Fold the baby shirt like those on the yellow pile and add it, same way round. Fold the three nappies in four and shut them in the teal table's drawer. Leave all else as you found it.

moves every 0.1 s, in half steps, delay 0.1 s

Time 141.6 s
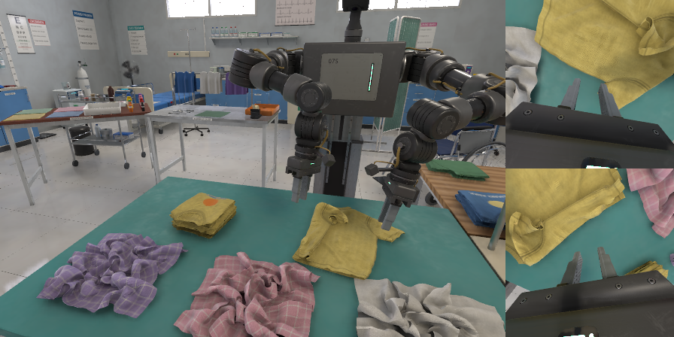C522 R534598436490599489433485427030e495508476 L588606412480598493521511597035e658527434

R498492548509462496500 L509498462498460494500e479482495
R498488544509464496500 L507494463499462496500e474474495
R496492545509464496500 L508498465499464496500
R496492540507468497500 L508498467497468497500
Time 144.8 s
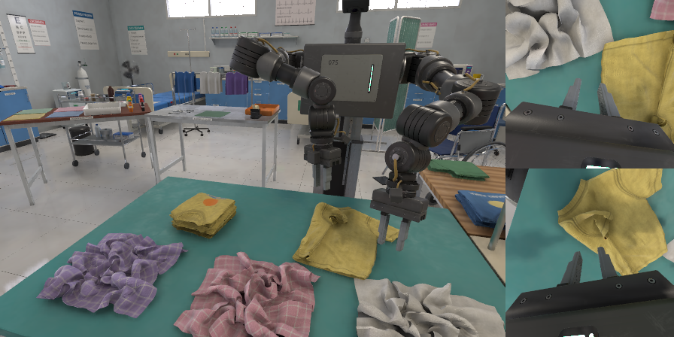C522 R555597451507599491556489418030e498501475 L582608392490598480432508573032e640528436

R547508484491458499500e538496487 L483506500500484504500
R547508484489458500500e536500488 L482504498501486504500
R549506483489458500500e541500488 L482504498502486506500
R548508485490460502500 L484506498502488506500
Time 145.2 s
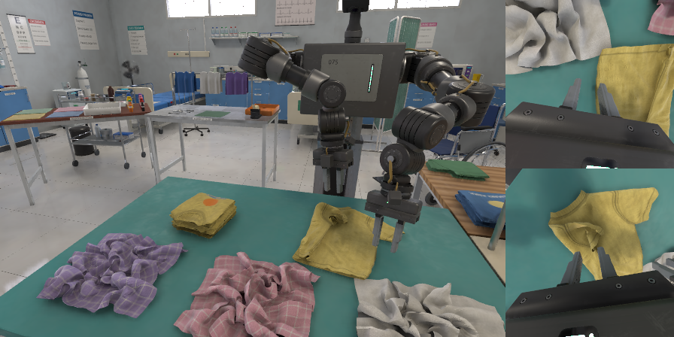C522 R564598448510599488576484437030e505501473 L579609392489597480425505566032e637529437

R547508484490460502500 L485506500500488504500
R547508484488460503500 L487504499501490504500
R547510484488458503500 L487506501501490504500
R547510484488458503500 L487506499501492504500
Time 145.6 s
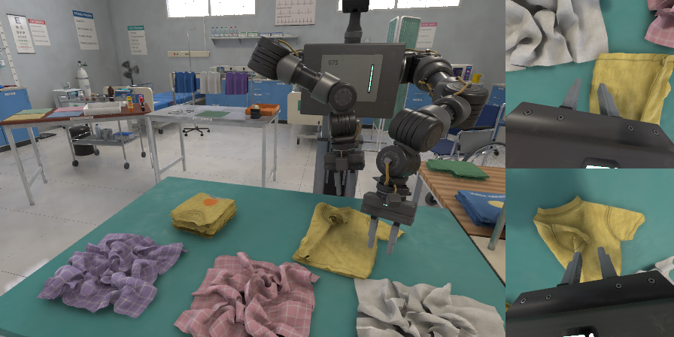C522 R573600445513598484590482460030e512502471 L576610392488597480420502560032e634530438

R544508485490462502500 L489506500501494502500
R528506489492476501500 L493504498501496502500
hold
hold
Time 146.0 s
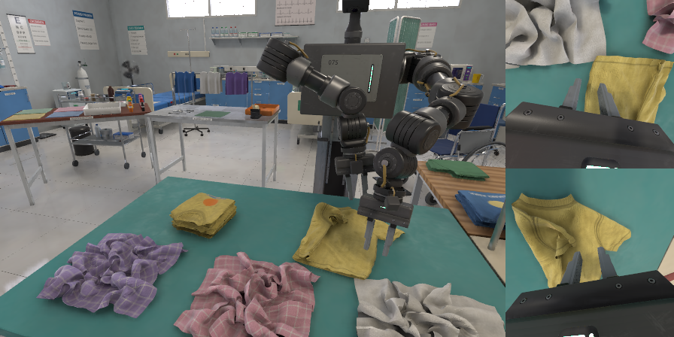C522 R581601442516597481597481484030e518503469 L574611392487597480417500556032e632531438

R500498500500500500500
hold
hold
R516504496496486501500 L498502501
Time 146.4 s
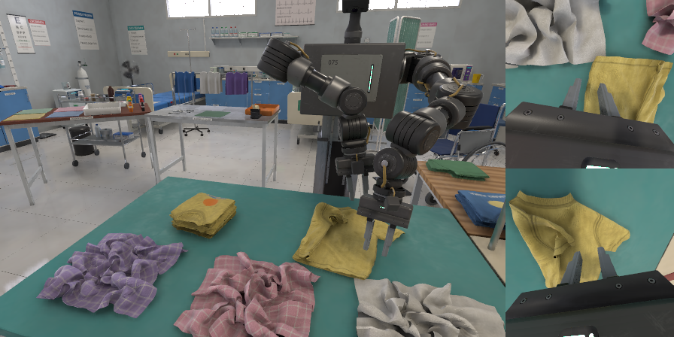C522 R581601442516597481597481485030e519503469 L574611392487597480417500556032e632531438

R530508490493472503500 L496504500500498500500
R542510486489464504500 L494506500
R544510485489464504500 L496506500
R542510486489464504500 L496506500
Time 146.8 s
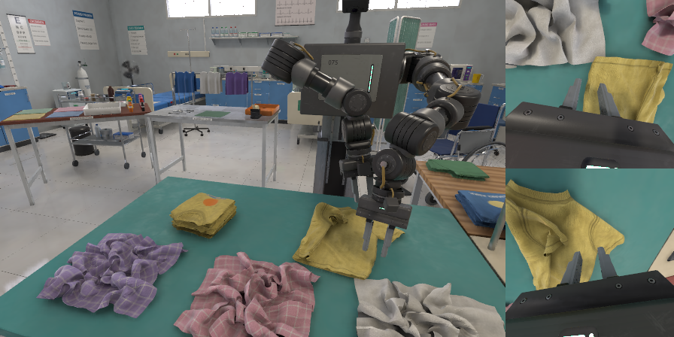C522 R585602440517596479598483499030e522504469 L573612391487597480417500555032e631531439

R540512486489466504500 L494506500
R535510486489468504500 L494506500
R535512486491468504500 L496508500
R532512488491470504500e525516499 L497508499
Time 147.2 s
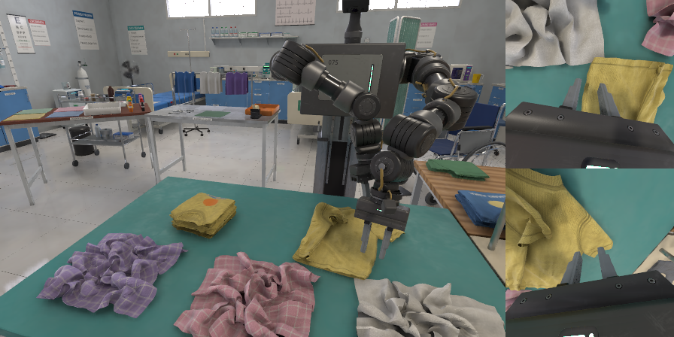C522 R593605437519595477597486522030e529505468 L572613391487597480417500555032e629532439

R532512488491472504500e519522499 L497508499
R528512489491474506500e514530499 L496508500
R526510490491476506500e514528499 L496508500
R525512492493478505500e517524500 L494510502e497506503
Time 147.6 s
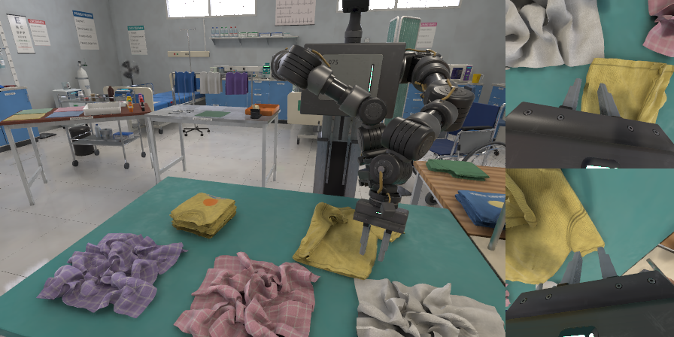C522 R598607435521595475591491541030e534508468 L572614391487597480417500555032e628532440

R522512491493480503500 L496510501e493500503
R518512491495482504500 L497508499e493498505
R514512492495484504500e513518501 L497508499
R513514495497486503500e507526502 L498510501
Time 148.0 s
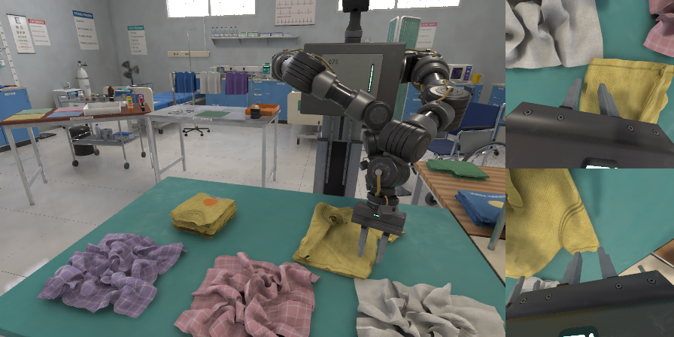C522 R603609433522594474585495553030e537512468 L571616391487597480417500555032e626532441

R510514494496490501500e503526501 L496508501
R509520494497490503500e510524503 L497508499
R508520493497490503500e510526503 L497506499
R507524495497490503500e508530503 L498506501
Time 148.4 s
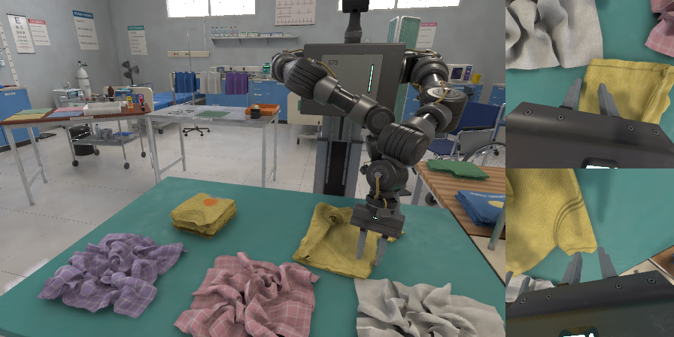C522 R605612432522594474580498560030e539516468 L571618391487597480417500555032e625534441

R507526495496492501500e508532503 L499508503
R507524495498492501500e508528503
R505522496498494501500e508528503 L499504498
R504518499499494503500e500526504
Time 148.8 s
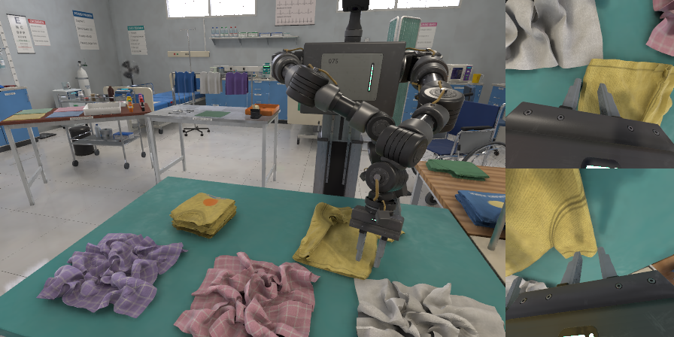C522 R606617431522594473577500564030e540522469 L570619391487597480417500555032e624534442

R502512499e503522503 L498502501
Re501516502
R500502500
hold
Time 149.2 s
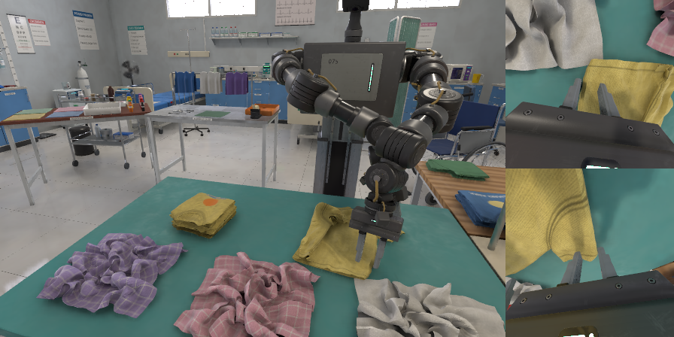C522 R607619430521594474575502566030e541526470 L570620391487597480417500555032e624534442

hold
R500500500
R500502500 L500500500
L499502498
R502504499 L499506498
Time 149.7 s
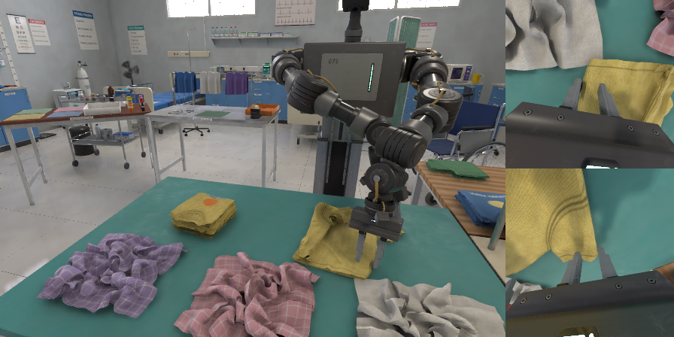C522 R607620431521594473575502566030e541526470 L570620391487597480417500555032e624534442

R502504499 L499506498
R502506499 L500506500
R501506497 L500506500
L500506500
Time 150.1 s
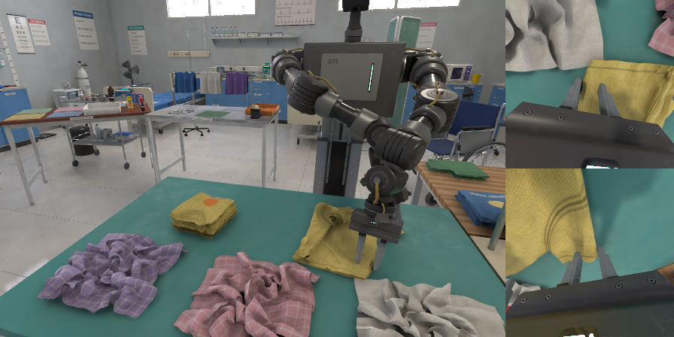C522 R607621430522594474575502566030e541527470 L570621391487597480417500555032e623535443

R501504497 L497506499
R500504500 L497506499
R500506500 L497506499
R500504500 L499506498
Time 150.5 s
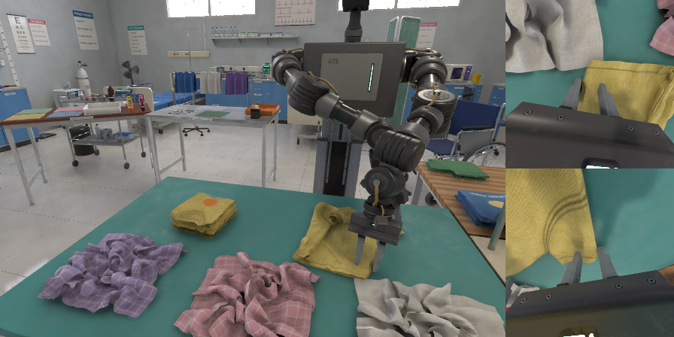C522 R607622430522594474575501566030e542528470 L570622391487597480417500555032e621535444

R501504497 L500506500
R502504499500500500497 L500506500
R502504499 L500506500
R502504499 L500508500
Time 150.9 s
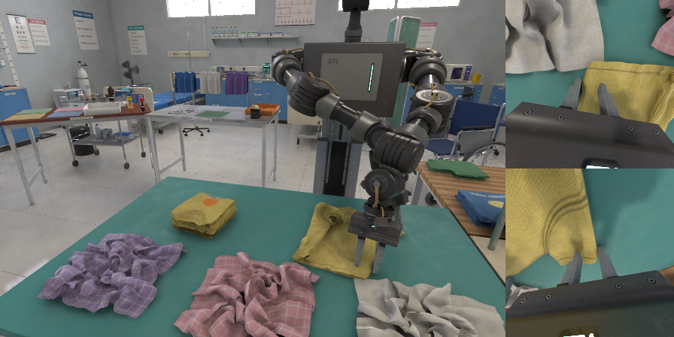C522 R607622430521594474575502566030e542528470 L570623390487597480417500555032e620536444

R501504497500500500509
R499506498500500500497 L500506500500500500495
R499506498
hold
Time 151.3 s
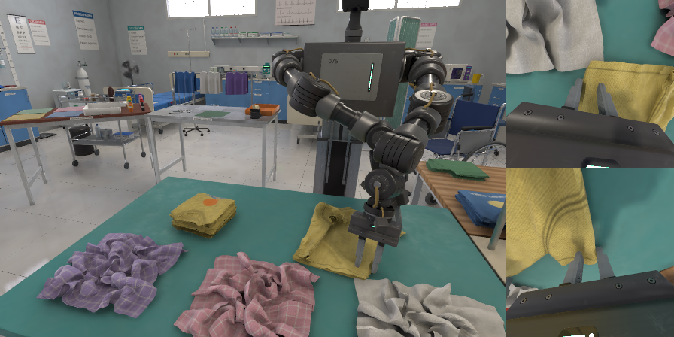C522 R607623430521594473575502566024e543529471 L569623390486597480417499555027e620536444

hold
L501508497
hold
hold
L502506499
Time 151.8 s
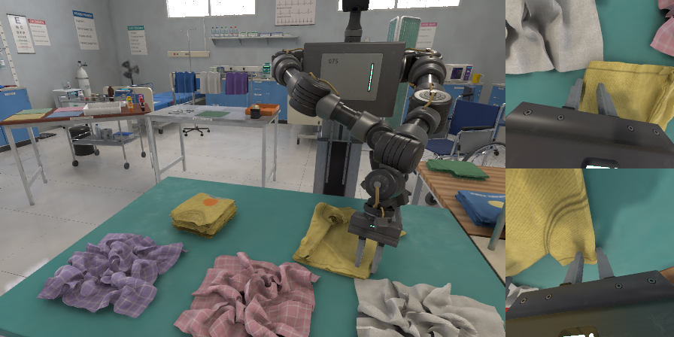C522 R607623430521594473575502566024e543529471 L569623390486597480417499555027e620536445

hold
L502508499
R500506500
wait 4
L502506499
hold
L502508499
hold
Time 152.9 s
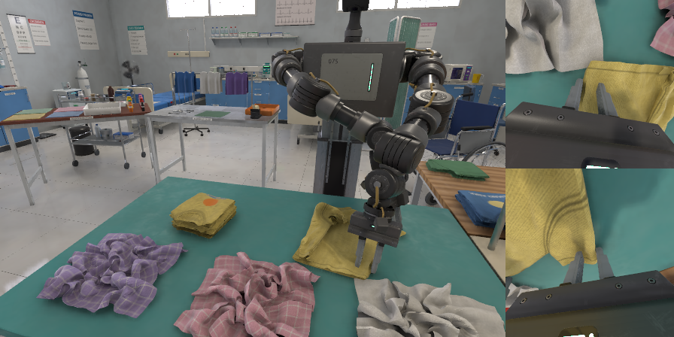C522 R608623430521594473575502566024e543529471 L569623390486597480417499555027e620536444

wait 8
L502506499
hold
L502508499
hold
hold
hold
hold
R502508499
hold
R500506500
hold
hold
hold
hold
hold
R500508500
hold
hold
R500506500
hold
hold
R500508500
hold
R500506500502500499497 L502508499499500498495
hold
hold
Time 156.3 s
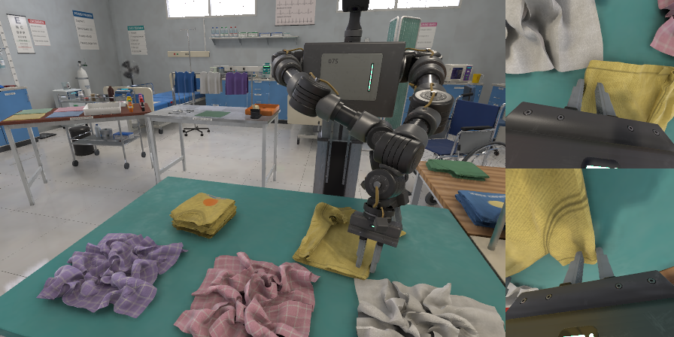C522 R608623430521594473575502566024e543529471 L569623390486597480417499555022e620536444

hold
R500508500502500499496 L502508499499500498496
hold
L502506499
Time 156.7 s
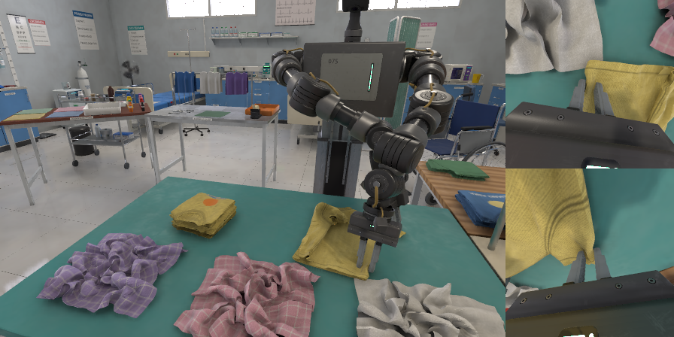C522 R607623429521594473575502566017e543529471 L569623390486597480417500555018e620536444

hold
R500506500500500500497 L502508499500500500497
R500506500500500500497
hold
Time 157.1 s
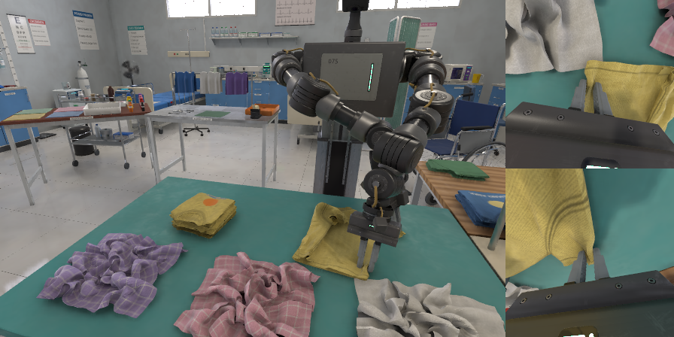C522 R607623429521594473575502566014e543529470 L569623390486597479417500555015e620536444

R503508501
R503508501502498499496 L504508499501498497495
hold
R500506500
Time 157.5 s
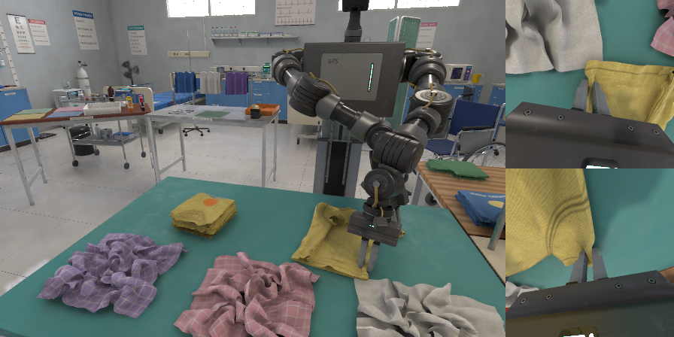C522 R608623429521594473575502566011e543529471 L569623390486597480416500555011e620536444

R500506500502500499500 L504508499500500500500
R500508500502500499497 L504508499500500500497
L504508499500500500506
hold
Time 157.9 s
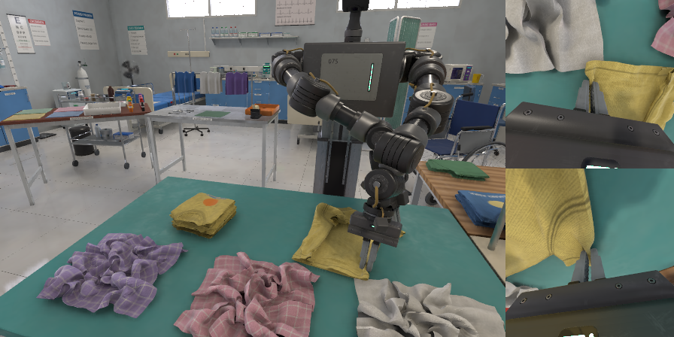C522 R607623429522594473575502566006e543529470 L569623390486597480416500555006e620536444

R501506502
R501506502502500499497 L500508500500500500497
hold
R500508500500500500503
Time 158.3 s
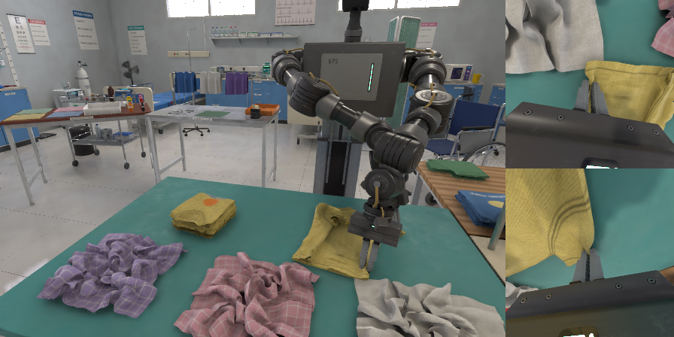C522 R607622430522594473575501566003e542529470 L569623390486597480416500555005e620536444

L502506499501500497504
L502508499501500497495
R500506500
L502508499500500500500
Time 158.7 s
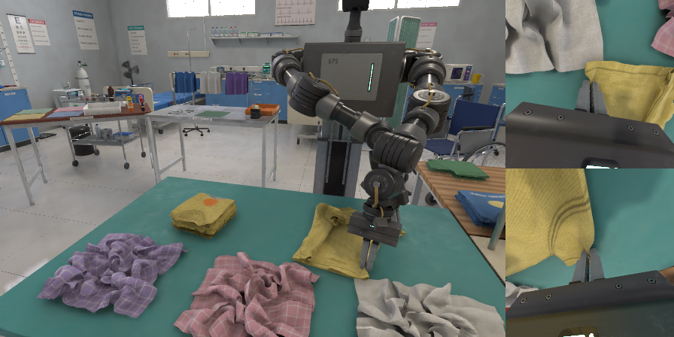C522 R607622430522594473575502566004e542529470 L569623390487597480416500555003e619536445

hold
R500508500
hold
hold
R500506500
